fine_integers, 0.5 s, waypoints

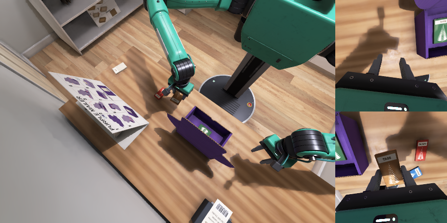R 561 -207 939, 0 -1 -100, 6 -100 1, 50. L 582 240 967, 19 -7 -98, -35 -94 0, 45. Base. Camera 864 -19 1628, -26 -23 -94, -65 76 -1
56112,-20713,93938,31278,985,-26,4988,58231,23975,96711,30424,-5471,3047,4468,0,0,0

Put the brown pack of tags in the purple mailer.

61351,-2702,94406,31334,14,78,4245,58232,24032,96684,30417,-5471,3047,4469,5,1,-2
